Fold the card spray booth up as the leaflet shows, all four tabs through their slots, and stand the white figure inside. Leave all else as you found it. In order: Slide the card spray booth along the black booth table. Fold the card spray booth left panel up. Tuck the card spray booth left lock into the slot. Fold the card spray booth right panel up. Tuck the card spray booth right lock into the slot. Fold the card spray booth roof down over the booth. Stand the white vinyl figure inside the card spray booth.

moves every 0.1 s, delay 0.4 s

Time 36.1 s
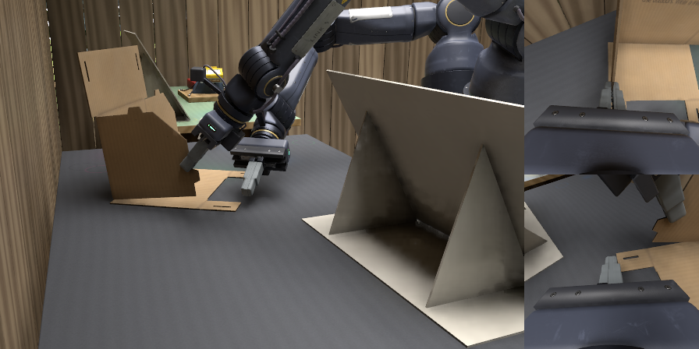C516 R493581496474550418405500530000e536508604 L464568492438576518528500596002e550463468

R463494528508512495540
R463493528508512496540e504468466
R464494528509512496532e505475463
R462494528509512495500
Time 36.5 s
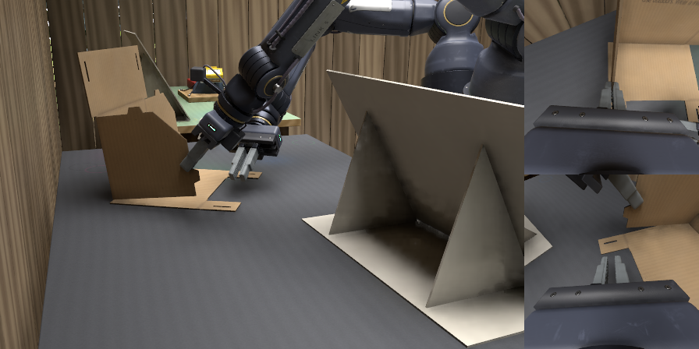C516 R488579510469556423407501538012e537497609 L464568492438576518528500596002e550463468

R461498522508512496500
R461503513507510497500
R467511499504506498500
R476515490502502499500 L500499500
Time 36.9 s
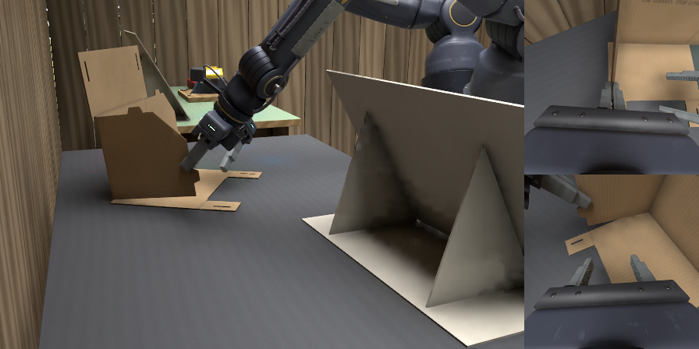C516 R470576523461568438416502555077e538483596 L464568492438576518528500596002e550463468

R488517491 L497496496501503499500
R497514497 L492491491502507498500
R501513501 L485486486505511498500
R502511501 L480482483506513497500
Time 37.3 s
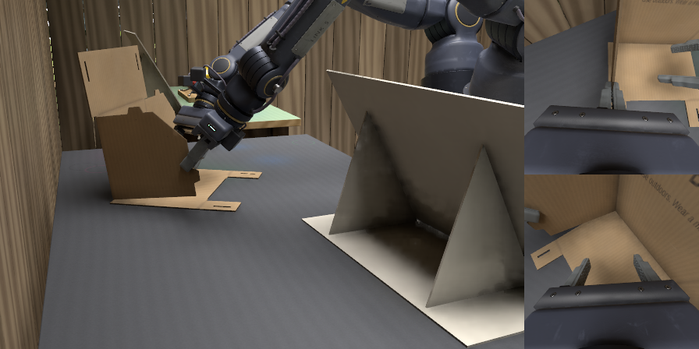C516 R454577529457575450425500566080e539487579 L464568492438576518528500596002e550463468

R502510501 L476482481508514497500
R502508501 L474482483509513497500
R502508501 L479486487509510498500
R502508501 L484488490507507500540
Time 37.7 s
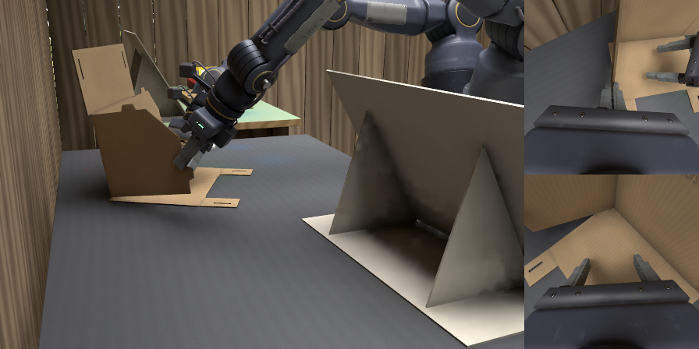C516 R450583526457576451425500566080e539497575 L461565489443578526537496593002e550464465

L491491495504504502540
L496494499502502503540
L499494500501501503540
R503506502 L501496500500500502538
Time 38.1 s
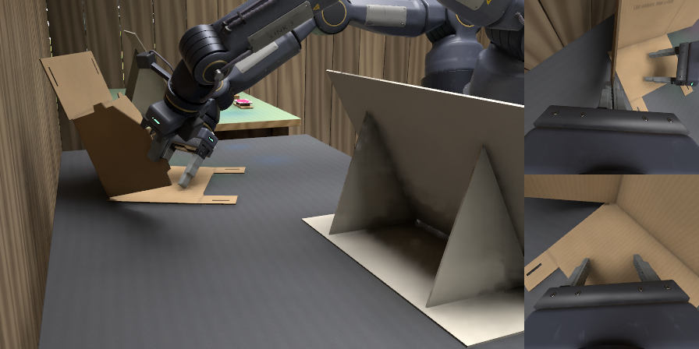C516 R450586526456575451425499566080e539499575 L452560482456578544552482583002e546476462

hold
hold
hold
hold
